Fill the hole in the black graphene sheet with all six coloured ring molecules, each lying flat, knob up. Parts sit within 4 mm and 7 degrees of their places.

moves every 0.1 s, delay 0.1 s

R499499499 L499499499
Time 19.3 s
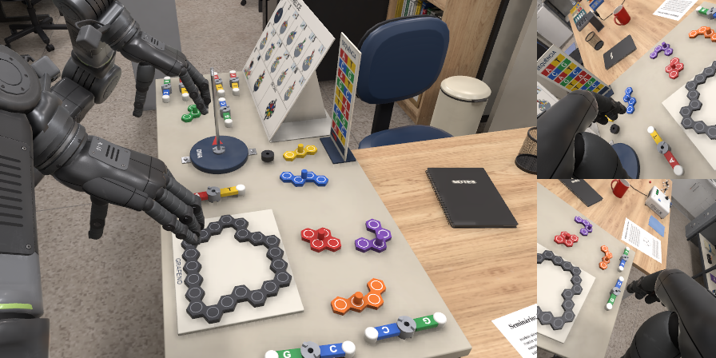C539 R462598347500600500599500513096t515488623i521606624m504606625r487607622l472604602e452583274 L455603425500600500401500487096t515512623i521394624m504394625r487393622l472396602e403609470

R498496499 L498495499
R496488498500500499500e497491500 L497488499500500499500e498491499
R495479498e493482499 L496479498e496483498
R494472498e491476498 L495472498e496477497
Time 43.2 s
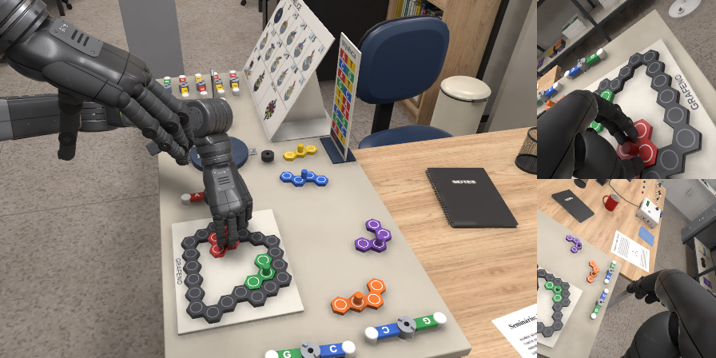C539 R462568347500600500599500513096t515488623i521606624m504606625r487607622l472604602e441552272 L477655398499600501463499593024t515474625i524435626m506434626r490460564l478460558e405621457

Ll501500501
hold
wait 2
L499492498
L500484499
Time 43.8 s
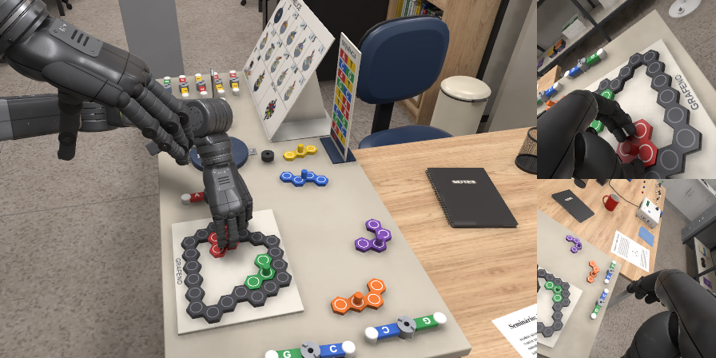C539 R462568347500600500599500513096t515488623i521606624m504606625r487607622l472604602e441552272 L477654398499600501463499593028t515475624i524432625m506432625r490459566l479460559e405621457

L502474501500495499500
L505471506500489500500e501485505
L515475517500480500500
L524484529500473500500
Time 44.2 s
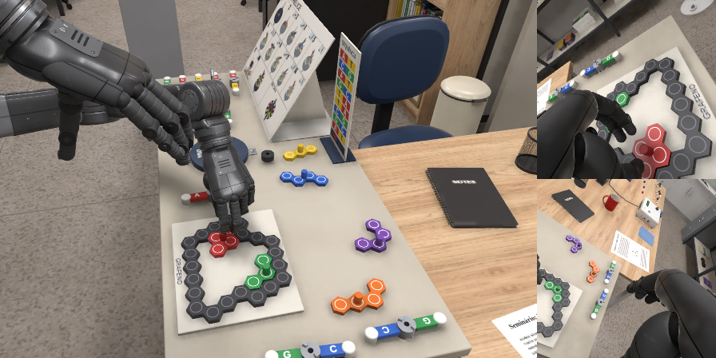C539 R462568347500600500599500513096t515488623i521606624m504606625r487607622l472604602e441552272 L479645400499600501454499589028t515475624i524432625m506432625r490459566l479460559e406618458

L530493536500469500500
L531498537500469499500
L531501537501469499500
L531501537501468499500
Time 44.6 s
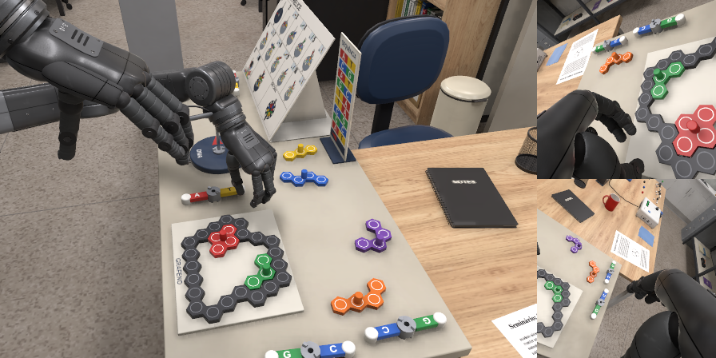C539 R462568347500600500599500513096t515488623i521606624m504606625r487607622l472604602e441552272 L491643414499600500421499561028t515475624i524432625m506432625r490459566l479460559e405614460

L532501536501468500500
L532501536501468499500
L531502535501469499500
L530502536501469499500e515493489
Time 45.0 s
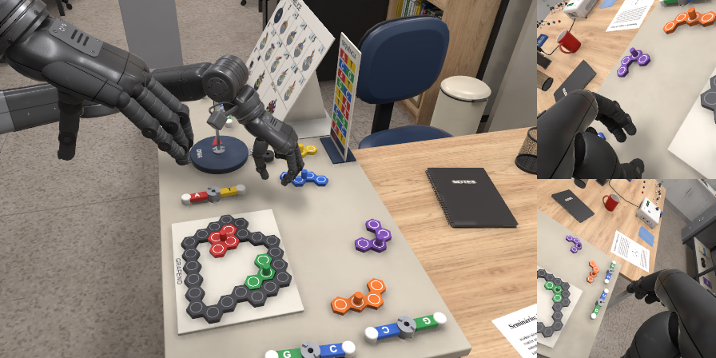C539 R462568347500600500599500513096t515488623i521606624m504606625r487607622l472604602e441552272 L504644430499600500402499521028t515475624i524432625m506432625r490459566l479460559e408613458

L529501534501470499500
L527501531501473499500
L522501524501478499500
L516500518501483499500
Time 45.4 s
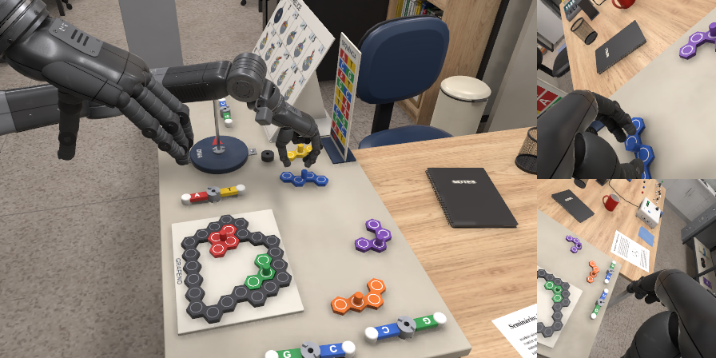C539 R462568347500600500599500513096t515488623i521606624m504606625r487607622l472604602e441552272 L516645444499600499402499481028t515475624i524432625m506432625r490459566l479460559e414610453

L508499509501491500500
hold
hold
L499499499
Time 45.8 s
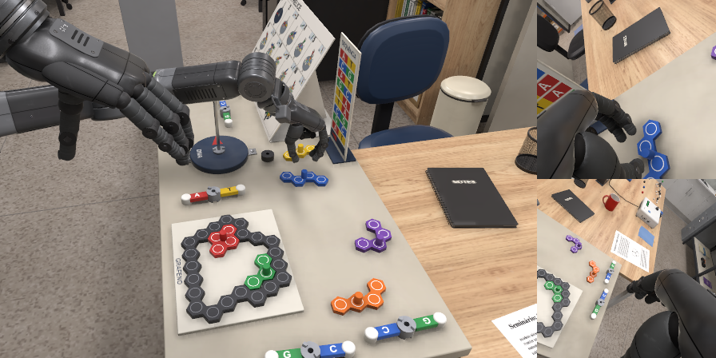C539 R462568347500600500599500513096t515488623i521606624m504606625r487607622l472604602e441552272 L519645448499600500405499470028t515475624i524432625m506432625r490459566l479460559e418609449

hold
L499504499
L500512499
L500520499
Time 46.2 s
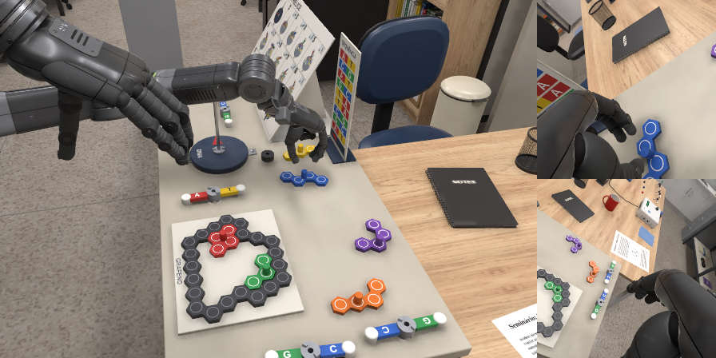C539 R462568347500600500599500514096t515488623i521606624m504606625r487607622l472604602e441552272 L519648448499600500405499470028t515475624i524432625m506432625r490459566l479460559e418610449

L499523499
L499520498t500495500i500503500m500504500
L499513499
L499506499m500504500
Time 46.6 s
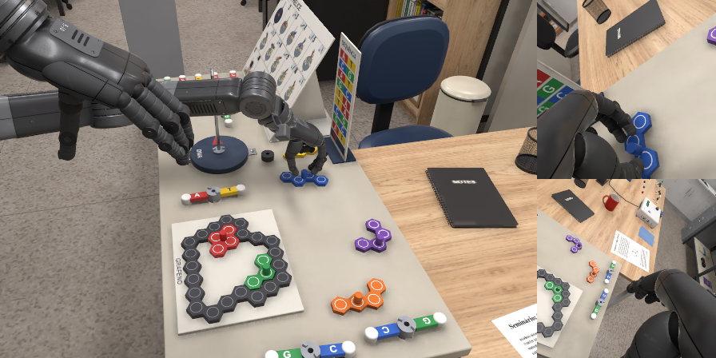C539 R462568347500600500599500513096t515488623i521606624m504606625r487607622l472604602e441552272 L519656448499600500405499470024t515473624i524433625m506434625r490459566l479460559e418613449

L499501499t500496500i500503500m500504500
Lm500504500
Lt500497500i500503500m500504500
Lt499497500i500503500m500504500
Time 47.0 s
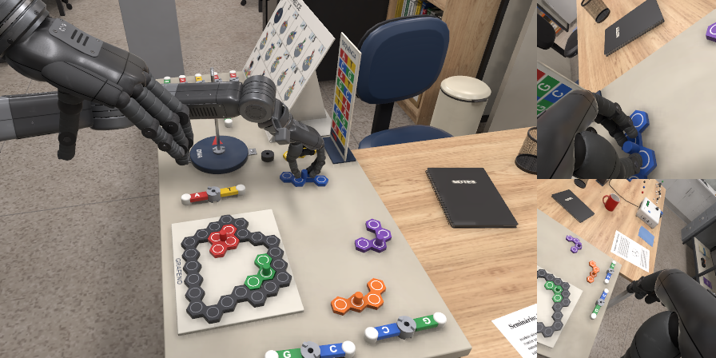C539 R462568347500600500599500514096t515488623i521606624m504606625r487607622l472604602e441552271 L519657448499600500405499470015t516468624i524437625m506439625r490459566l479460559e418614448

Lt499496500i500503500m500504500
Li500503500m500504500
Lt500501500i500503500m501500500
Li500503501m500499500
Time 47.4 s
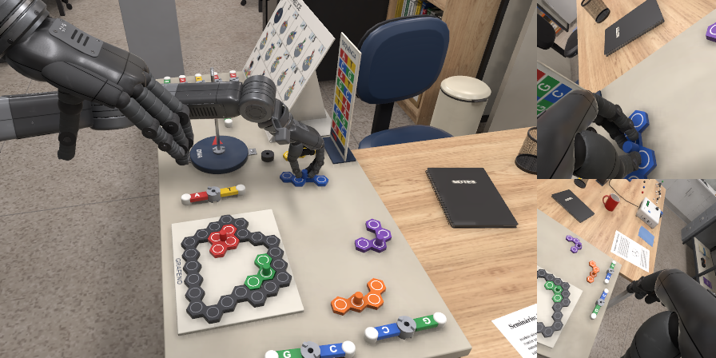C539 R462568347500600500599500513096t515488623i521606624m504606625r487607622l472604602e441552272 L519657448499600500405499470010t515466625i524441625m506442626r490459566l479460559e418614448

L499498499i500503501
L499493499i500504500
L499486499i500507500
L499475499t500499500i500504500m500501500
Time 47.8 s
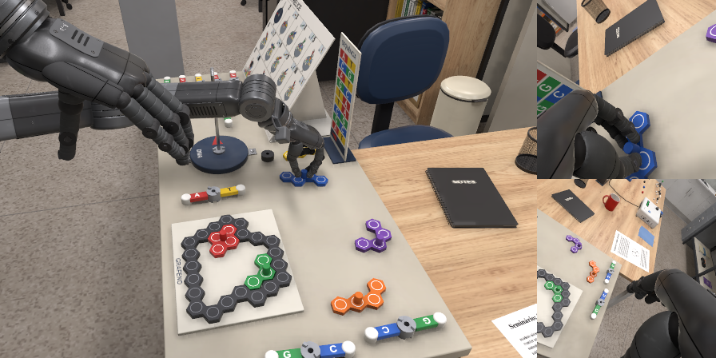C539 R462568347500600500599500513096t515488623i521606624m504606625r487607622l472604602e441552272 L519655448499600500405499470009t515467624i524445626m506441626r490459566l479460559e418613449

L499469499t500495499i499502499m500503499r500500499l500500499
L499471499r500500498l500500498
L499478499500499500500t500498500i500502500m500502500r500500501l500501501e502488500
L499487499t500497500m500504500r500500501
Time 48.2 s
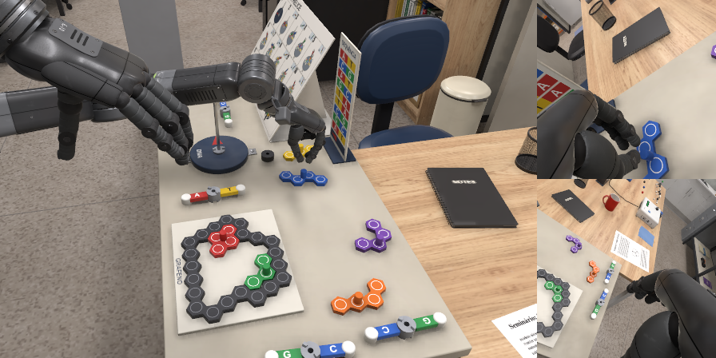C539 R462568347500600500599500514096t515488623i521606624m504606625r487607622l472604602e441552271 L519645448499600500405499470003t515463624i523447625m506444625r490460564l479460558e418610449

Lt500497501
L499499499t500496500m500505500
Lt500496500
Lt500498499i500501499m500500499
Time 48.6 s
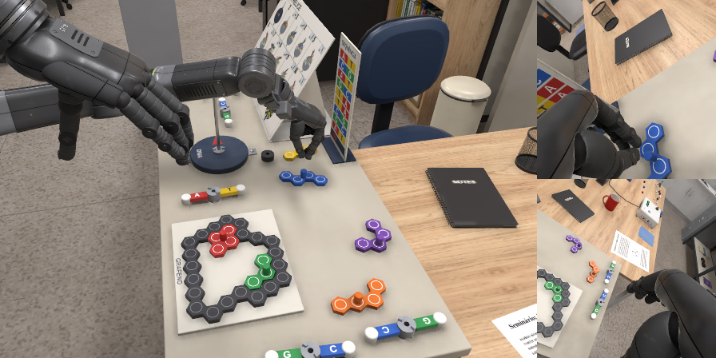C539 R462568347500600500599500513096t515488623i521606624m504606625r487607622l472604602e441552272 L519643448499600500405499469000t515460624i524449626m506449625r490460566l479461560e419608449

L499501499t500500499i500500499m500498500
L498505499t500506500i501491501m500492500
L497506500t500512501i500486501m500487501
L498503500t500513501i500484501m500486501
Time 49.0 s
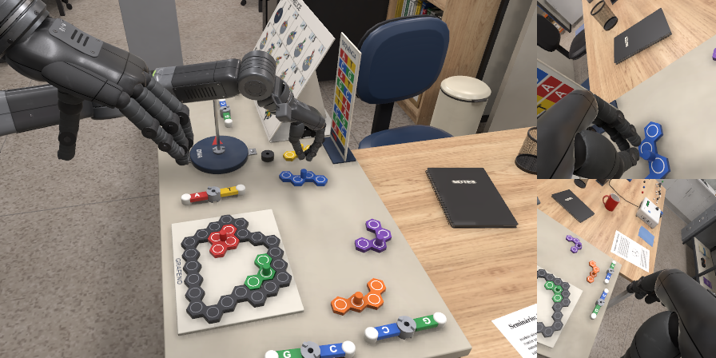C539 R462568347500600500599500514096t515488623i521606624m504606625r487607622l472604602e441552271 L519645448499600500405499469003t515463624i524445626m506444625r490460566l479461560e418608449

Li499490499m500491500
hold
hold
L499507499t500501500
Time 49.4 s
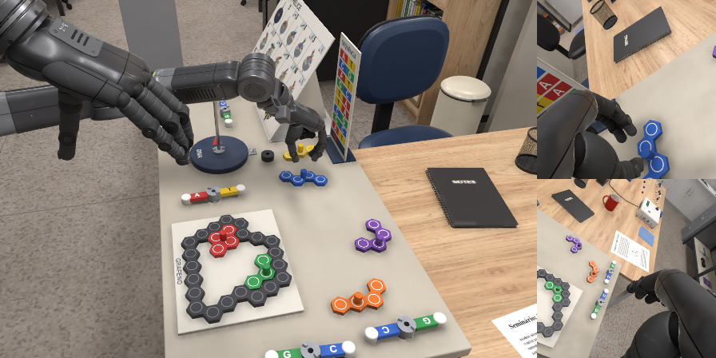C539 R462568347500600500599500514096t515488623i521606624m504606625r487607622l472604602e441552271 L519645448499600500405499469026t515473625i523433625m506433625r490460566l479461560e418609449

L499517499
L499523499
L499522499t500496500i500502500m500502500
L499516499t500494500i500504500m500505500
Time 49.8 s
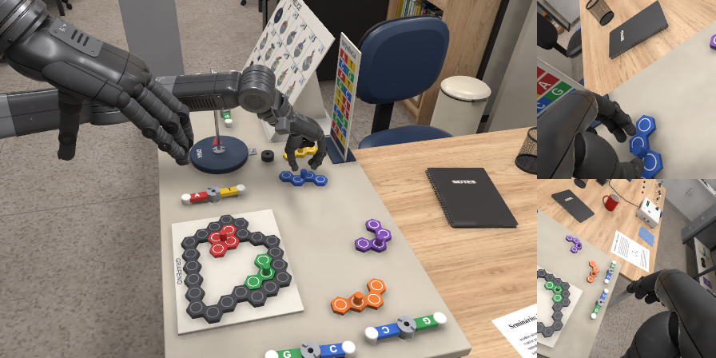C539 R462568347500600500599500513096t515488623i521606624m504606625r487607622l472604602e441552272 L519654448499600500405499469026t515473625i523433625m506433625r490460566l479461560e417613449

L499510499t500494500
L499503499t500494500i500504500m500505500
Lt500495500i500504500m500505500
Lt500495500i500504500m500505500
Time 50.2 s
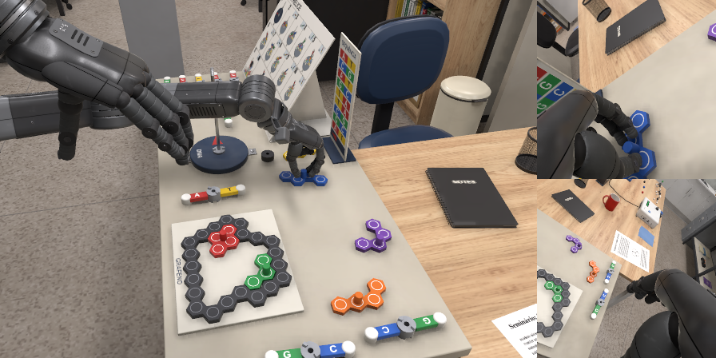C539 R462568347500600500599500514096t515488623i521606624m504606625r487607622l472604602e441552271 L519657448499600500405499469014t515467625i523437625m506438625r490460566l479461560e417614449

Lt500495500i500504500m500505500
Lt500499500i500504500m501500500
Lt500500499i500505500m500500499
Li500505500
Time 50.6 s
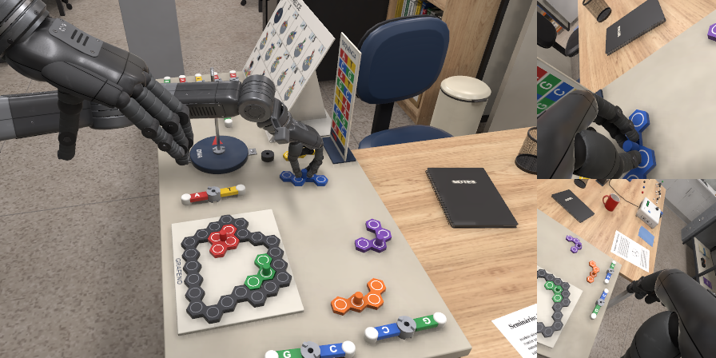C539 R462568347500600500599500513096t515488623i521606624m504606625r487607622l472604602e441552271 L519657448499600500405499469009t515465625i523441625m507440626r490460566l479461560e417614449

Lt500493498i500500499m500504499l500499499
Lt501491498i500499499r500500498l500499498
L499495499t501493499r500500497l501500497
L499490499t500495499l501500498
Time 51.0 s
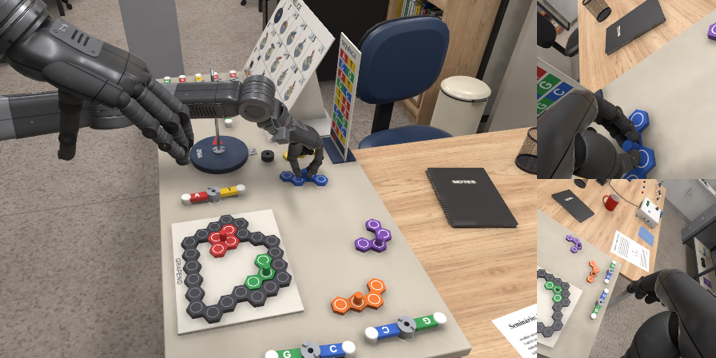C539 R462568347500600500599500513096t515488623i521606624m504606625r487607622l472604602e441552272 L519657448499600500405499469007t515463624i524442625m507441626r490460565l478461558e417614449

L499481499t499496499m499503499
L499471499t499497499
L499468499
L499473499
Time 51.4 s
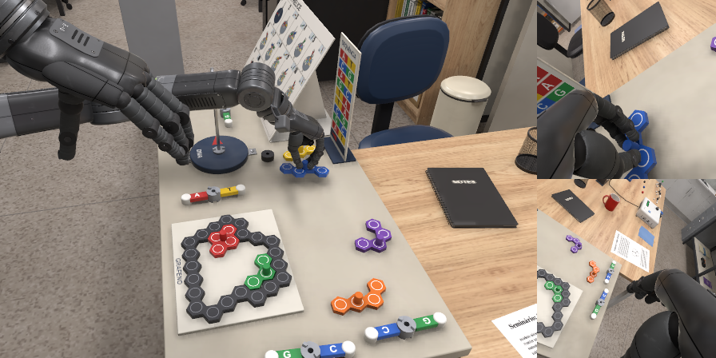C539 R462568347500600500599500514096t515488623i521606624m504606625r487607622l472604602e441552271 L519647448500600500405500469008t515463625i524441625m506441626r490460563l479461557e418610449

L499482499
hold
Lr500500501l500500501
hold
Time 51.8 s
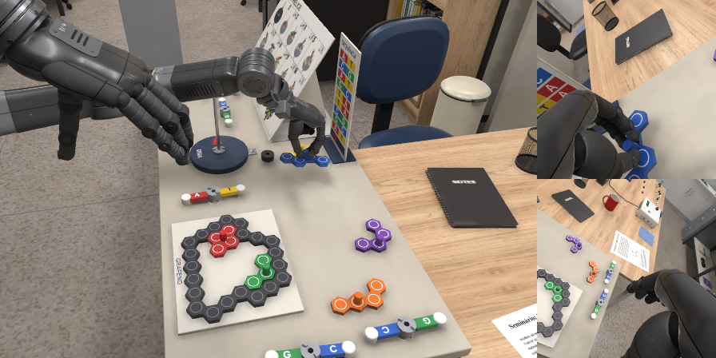C539 R462568347500600500599500513096t515488623i521606624m504606625r487607622l472604602e441552271 L519643448499600500405499469008t515463625i524441625m506441626r490460563l479461557e418608449

hold
L489497486500505499500e492500509
L479496472500511499500
L469495460501516499500
L464495452500519499500
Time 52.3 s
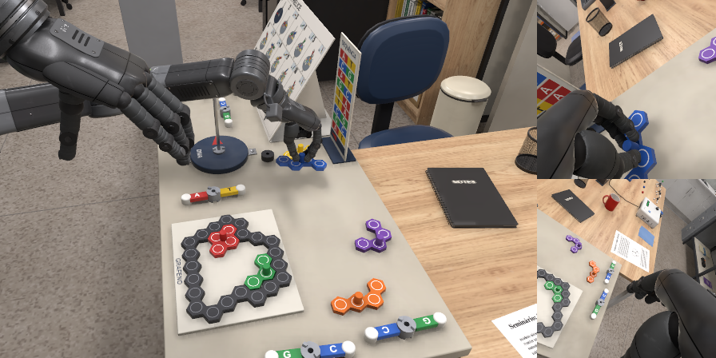C539 R462568347500600500599500514096t515488623i521606624m504606625r487607622l472604602e441552271 L515643443500600500403500476008t515463625i524441625m506441626r490460564l479461558e415609453

L460495447500521500500
L459494446500521500500
L458494445501522500500
L458495444501522500500
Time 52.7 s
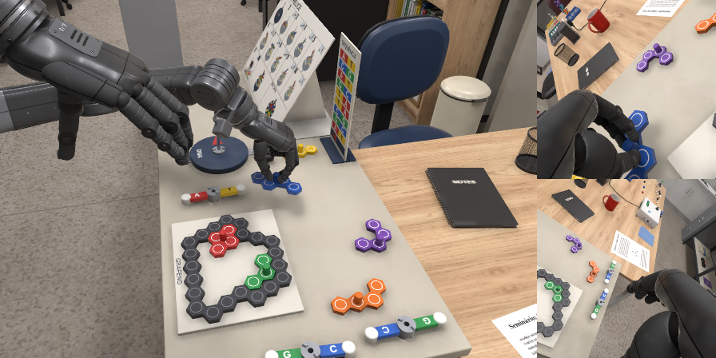C539 R462568347500600500599500514096t515488623i521606624m504606625r487607622l472604602e441552271 L498641420502600501400502507007t515463625i524441625m506441626r490460564l479461558e406613460

L458494445500522500500e495500504
L458495445500522500500
L459500446500522499500
L462507449501521500500
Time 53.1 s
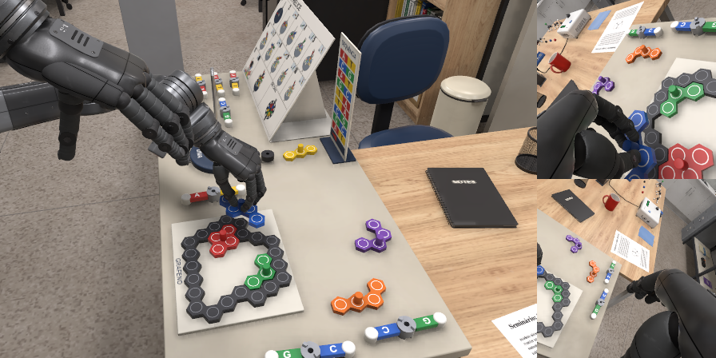C539 R462568347500600500599500513096t515488623i521606624m504606625r487607622l472604602e441552272 L482639398504600502407503537007t515463625i524441625m506441626r490460564l479461558e405613460

L473518465501516500500
L486525482500510500500
L495525494
L498517498
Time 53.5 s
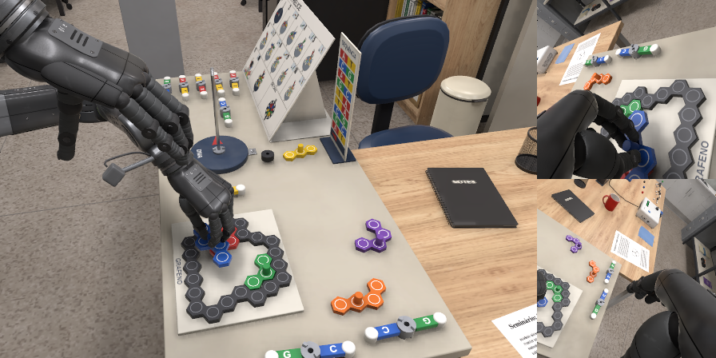C539 R462568346500600500599500514096t515488623i521606624m504606625r487607622l472604602e441552272 L473646386504600502416503554007t515463625i524441625m506441626r490460564l479461558e404617459

L500508499
L499502499
hold
hold
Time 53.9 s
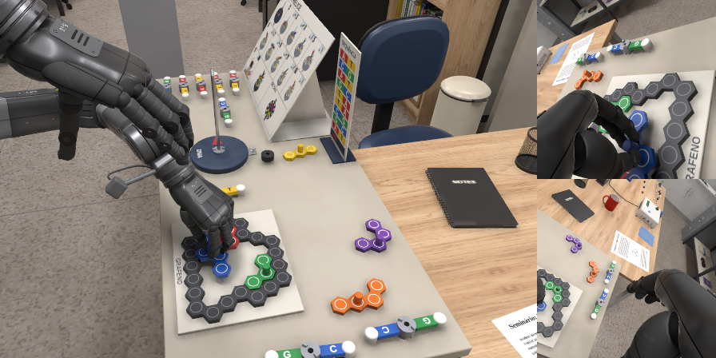C539 R462568347500600500599500514096t515488623i521606624m504606625r487607622l472604602e441552272 L472651386504600501416503555007t515463625i524441625m506441626r490460564l479461558e403619459

hold
L500500500
L500501500500501500500
L500502500
L499503500
L499504499
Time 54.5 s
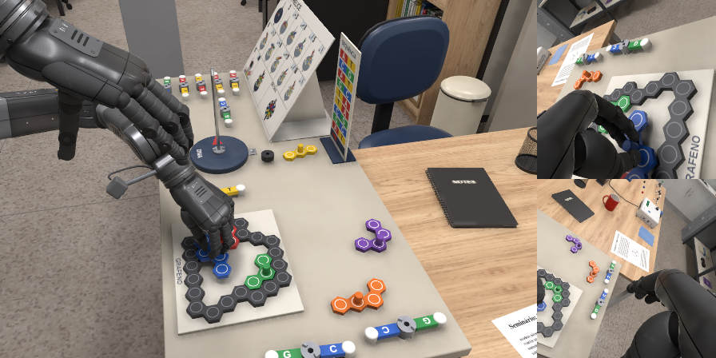C539 R462568347500600500599500513096t515488623i521606624m504606625r487607622l472604602e441552272 L473651386504600501417503556007t515463625i524441625m506441626r490460564l479461558e403620459

L499504499
L499504499
L499504499t500498499m500502499
L500502499t500499500m500501500
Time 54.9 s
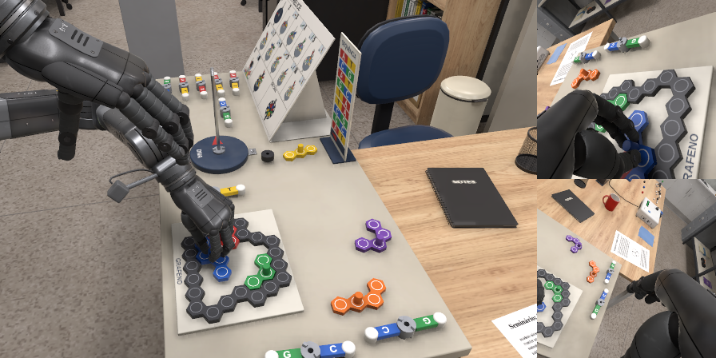C539 R462568347500600500599500513096t515488623i521606624m504606625r487607622l472604602e441552272 L473654386504600501417503556007t515463625i524441625m506441626r490460564l479461558e403621459

L500501499t500501500i500499500m500499500
Lt500501500i500498500m500498500
Lt500502500i500497500m500498500
Lt500503500i500497500m500497500
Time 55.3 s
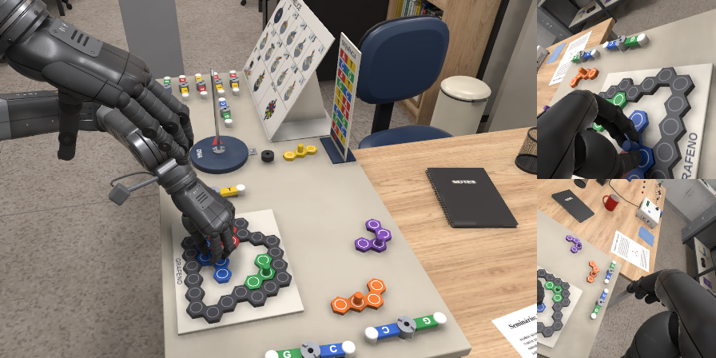C539 R462568347500600500599500513096t515488623i521606624m504606625r487607622l472604602e441552272 L473655386504600501417503556011t515465625i524440625m506439626r490460564l479461558e403621459

Lt500507500i500494500m500495500
Lt500509499i500492500m500493499r500500501l500500501
Li500495500m500495499
Lt500504500r500500502l500500501
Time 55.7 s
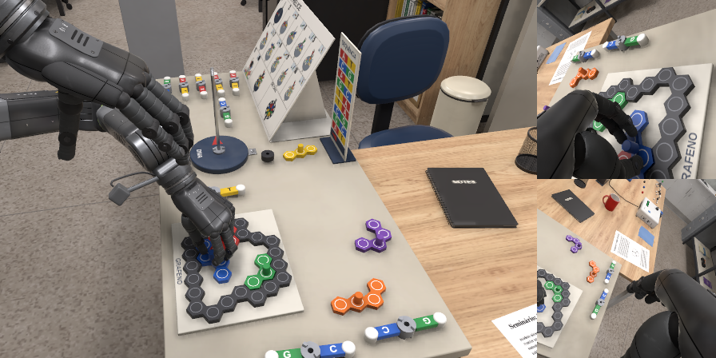C539 R462568347500600500599500513096t515488623i521606624m504606625r487607622l472604602e441552272 L473655386504600501417503556024t515472624i524433625m506433625r490460565l479461558e402621459

Lt500501500
hold
Ri501500500m501500500r500484501l500495502
Ri502500500r500456492l502471507
Rm502500500r502438465l506442491
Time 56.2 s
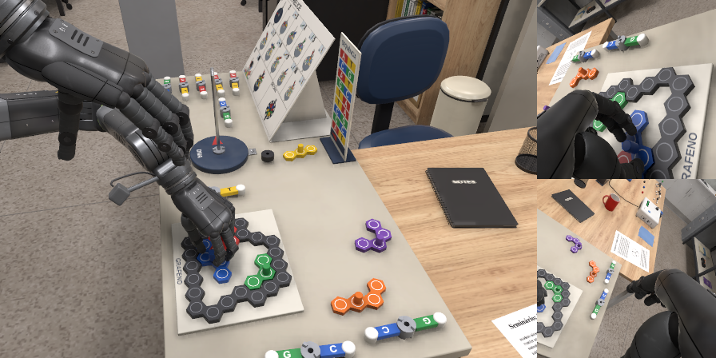C539 R462568347500600500599500513096t515488623i522605624m504606625r487597623l472601604e441552272 L473655386504600501417503556027t515474624i524432625m506432625r490460566l478461559e402621459

Ri502500500r503452448l507441463
Rr502478457l505467455
Rl501493466
Rr500500495l500500489
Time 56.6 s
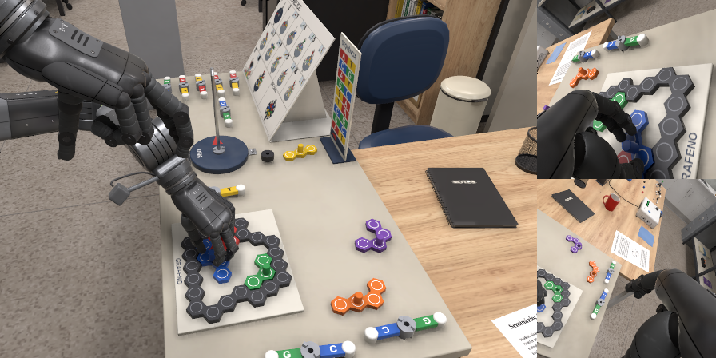C539 R462568347500600500599500513096t515488623i524605624m506606625r490539570l478539565e441552272 L473655386504600501417503556027t515474624i524432625m506432625r490460566l478461559e402621459

Rr500500498l501500496 L499498500
Rr500500498l501500498 L499492500
L499484500
Rr500500498 L497472502
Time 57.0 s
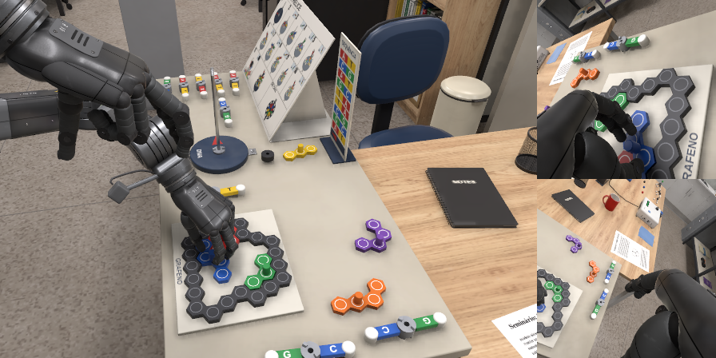C539 R462568347500600500599500513096t515488623i524605624m506606625r490539568l479539560e441552272 L473652386504600501417503556027t515474624i524432625m506432625r490460566l478461559e403620459

Rr500501499 L493461507e500480507
Rr500501499 L486453518e491474514
L477450530500500501500
L471452538
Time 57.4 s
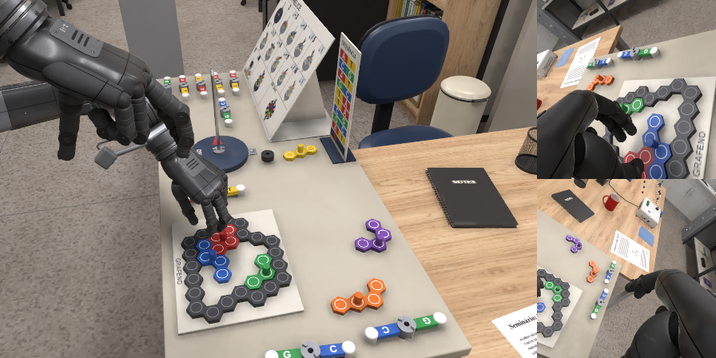C539 R462568347500600500599500514096t515488623i524605624m506606625r490540566l479539560e441552272 L467635393504600501417503556027t515474624i524432625m506432625r490460566l478461559e399611465

L469454541500500502500
L469455542
L469455541500500502500
L469455541
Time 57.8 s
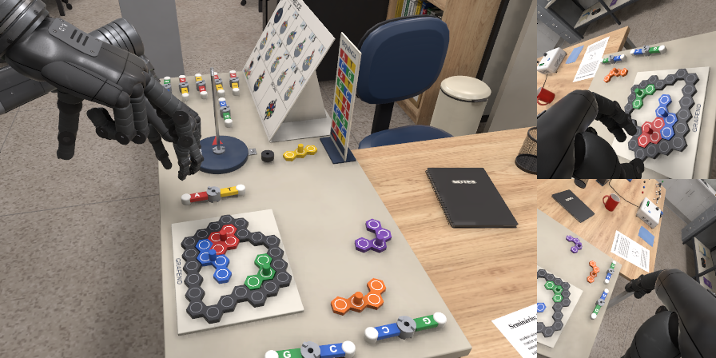C539 R462568347500600500599500514096t515488623i524605624m506606625r490540566l479539560e441552272 L456619408503600501417502555027t515474624i524432625m506432625r490460566l478461559e388604471

L469455541500500502500
L470457539
L472460537500500502500
L477467531
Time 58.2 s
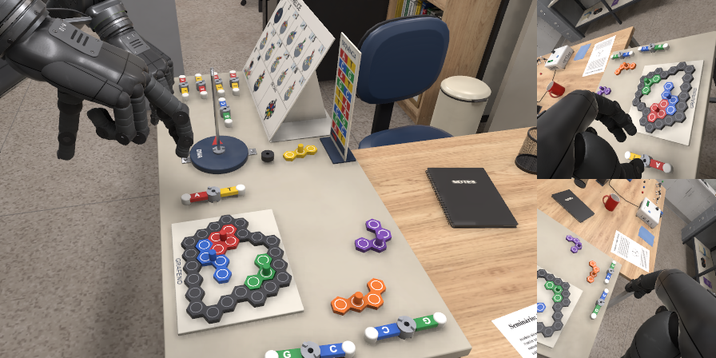C539 R462568347500600500599500514096t515488623i524605624m506606625r490540566l479539560e441552271 L443599426501600501417501555027t515474624i524432625m506432625r490460566l478461559e371596476

L483474523
L490485513
hold
L499498500
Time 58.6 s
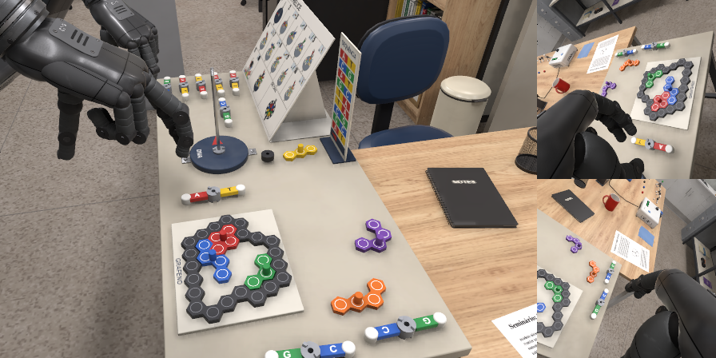C539 R462568347500600500599500513096t515488623i524605624m506606625r490540566l479539560e441553271 L438593433501600501417500555027t515474624i524432625m506432625r490460566l478461559e368594477

hold
hold
B501501500
B503507501
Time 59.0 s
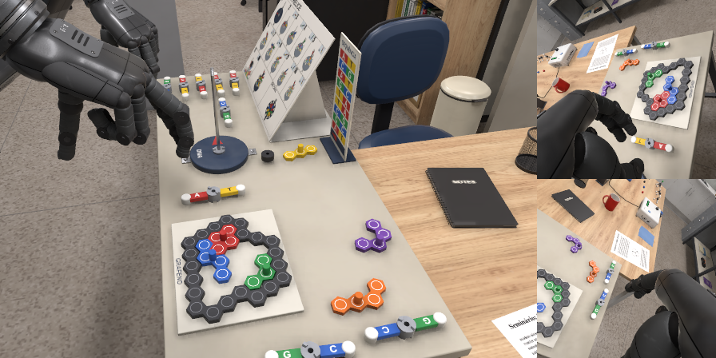C539 R462568347500600500599500513096t515488623i524605624m506606625r490540566l479539560e441553271 L438593433500600501417500555027t515474624i524432625m506432625r490460566l478461559e368594477

B506517503
B509527505
B512536506
B515544507
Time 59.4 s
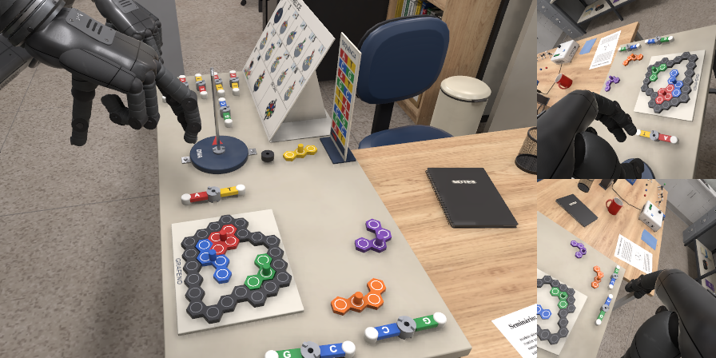C539 R463567356500600500599500515096t515488623i524605624m506606625r490540566l479539560e443552279 L439592442500600501416500554027t515474624i524432625m506432625r490460566l478461559e369594484

B518550508
B520555509
B520558510
B521561510
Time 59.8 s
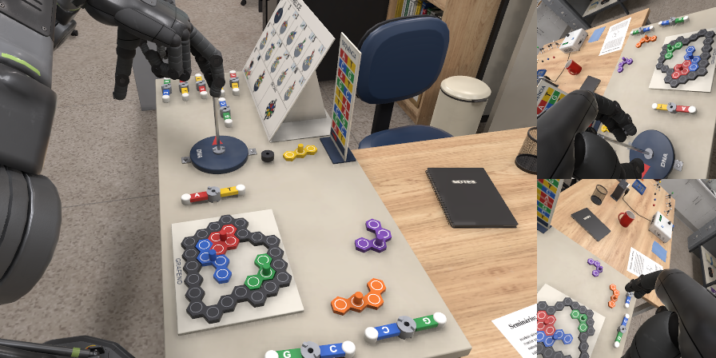C539 R468568386500600500598500517096t515488623i524605624m506606625r490540566l479539560e451552310 L441593471500600501415500552027t515474624i524432625m506432625r490460566l478461559e370594513

B521560510
B520559510
B518554509
L498497496500501500500 B517550508
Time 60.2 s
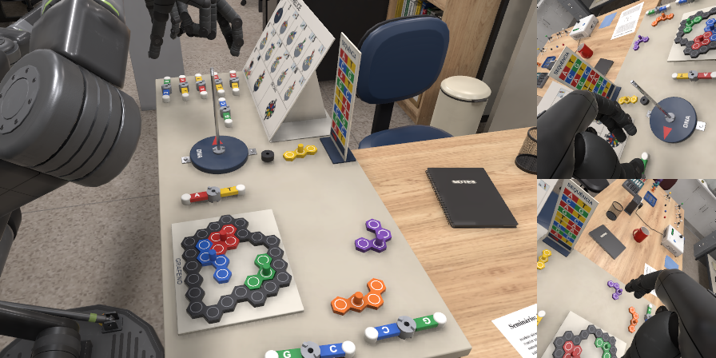C539 R472568416500600500598500520096t515488623i524605624m506606625r490540566l479539560e456553339 L442593501500600500413500549027t515474624i524432625m506432625r490460566l478461559e370594539

B515543507
L499498497500500500500 B513535506
B510526504
B506517503
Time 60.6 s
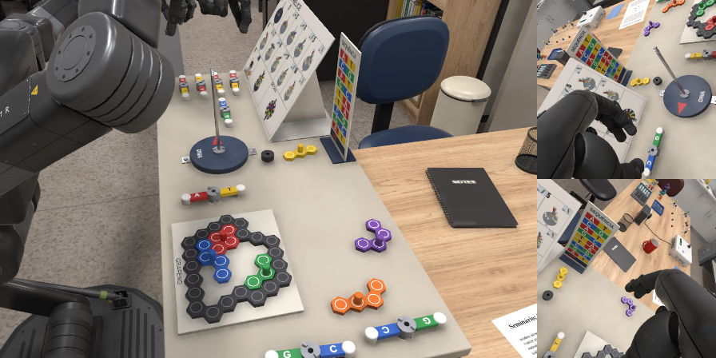C539 R474568434500600500598500522096t515488623i524605624m506606625r490540566l479539560e459553354 L443593517500600500412500548027t515474624i524432625m506432625r490460566l478461559e370594553

hold
hold
hold
hold
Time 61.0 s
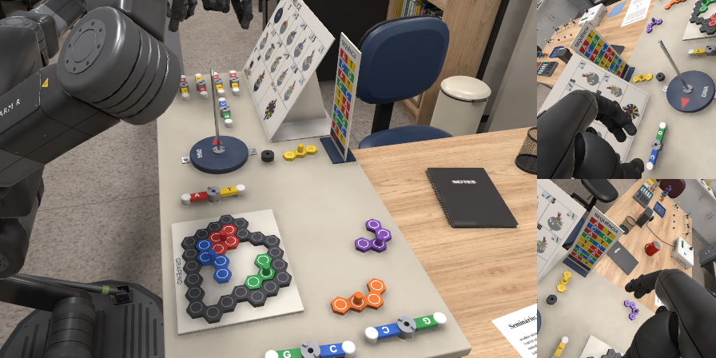C539 R474567435500600500598500522096t515488623i524605624m506606625r490540566l479539560e460553359 L442592519500600501412500548027t515474624i524432625m506432625r490460566l478461559e370594558

hold
hold
hold
hold
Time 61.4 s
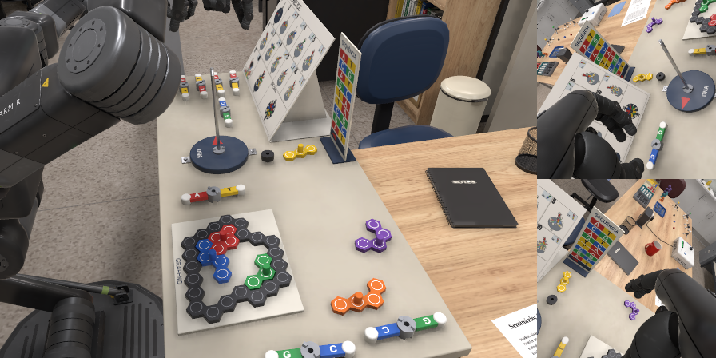C539 R474568437500600500597500522096t515488623i524605624m506606625r490540566l479539560e460552360 L443593521500600500412500548027t515474624i524432625m506432625r490460566l478461559e369594558

hold
hold
hold
R507512506t500505501i500492501m500494500e499499499
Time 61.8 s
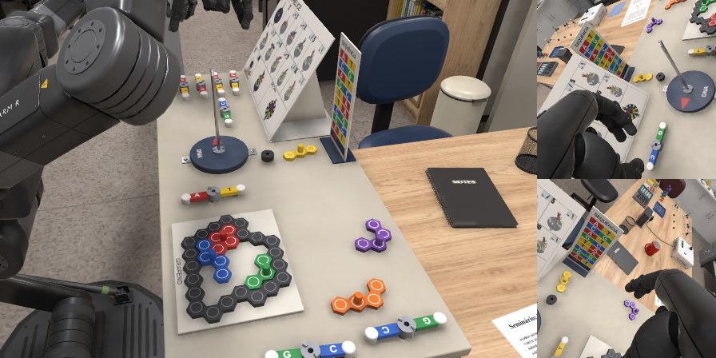C539 R474568436500600500597500522096t515488623i524605624m506606625r490540566l479539560e460552359 L443593520500600500412500548027t515474624i524432625m506432625r490460566l478461559e369594558

R515527512500499500500t500511501i500486501m500489500e499499497
R523541517t500511501i500486500m500488500e504506502
R527548521501498500500t500512500i500489500m500488500e510515509
R530553524t500512500i500488500m500488500
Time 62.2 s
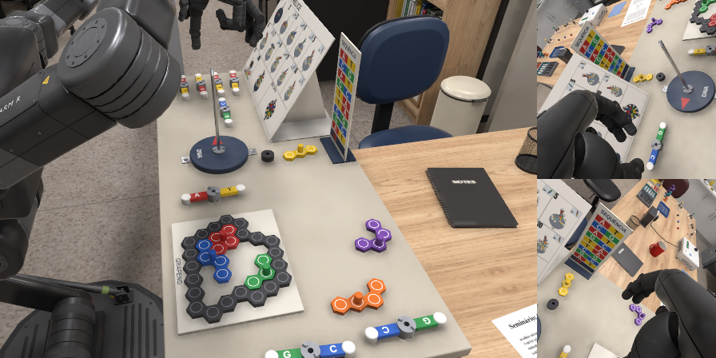C539 R482583443500600500597501524076t515500624i524589625m506593625r490540566l479539560e462555361 L442593520500600500412500548027t515474624i524432625m506432625r490460566l478461559e369594558

R531554525501498499500t500513500i500487500m500488500
R531555525500498499500t500513500i500488500m500488500
R531554525t500511500i500488500m500488500e514536522 Le500500500
R531554525501499500500t500510500i500495500m500488500
